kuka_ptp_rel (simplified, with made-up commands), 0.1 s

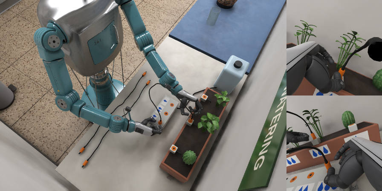R joints 28 23 -23 77 81 -25 15, 615 -137 907, 27 88 -40, 96 -24 12, 14, tips 17 27 107, 17 67 108, 7 43 74. L joints 51 -13 -26 48 -39 -23 118, 736 -36 986, 62 -68 -38, -77 -62 -16, 14, tips 17 -26 107, 17 -67 108, 6 -43 74. Torso joints 334. Base. Camera 773 -510 1914, -28 39 -88, 79 61 2

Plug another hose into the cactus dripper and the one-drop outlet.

R: PTP_REL {A1 -0.68, A2 2.82, A3 0.55, A4 2.62, A5 -2.21, A6 -1.63, A7 3.05}
R: GRIP(13.4)
L: PTP_REL {A1 -1.06, A2 4.15, A3 -3.92, A4 7.38, A5 5.84, A6 -5.93, A7 -2.80}
L: GRIP(14.0)
